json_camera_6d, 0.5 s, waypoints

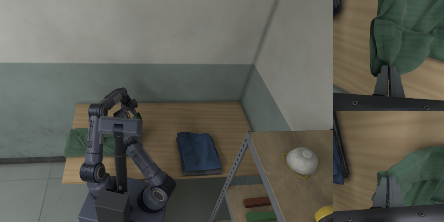R -203 169 1853, 36 63 69, -92 34 18, 2. L -227 21 2001, 36 64 68, -93 33 17, 2. Base. Camera 1603, 8 -71 -70
{"right": {"position": [-0.203, 0.169, 1.853], "rotation": [0.121, 0.698, -0.706, -0.923, 0.340, 0.178], "gripper": 0.002}, "left": {"position": [-0.227, 0.021, 2.001], "rotation": [0.119, 0.695, -0.709, -0.927, 0.333, 0.171], "gripper": 0.002}, "base": [0.000, 0.000, 0.000]}

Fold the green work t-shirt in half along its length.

{"right": {"position": [-0.201, 0.170, 1.853], "rotation": [0.121, 0.698, -0.706, -0.923, 0.341, 0.178], "gripper": 0.004}, "left": {"position": [-0.225, 0.022, 2.001], "rotation": [0.119, 0.696, -0.708, -0.927, 0.334, 0.172], "gripper": 0.001}, "base": [-0.007, 0.020, 0.000]}
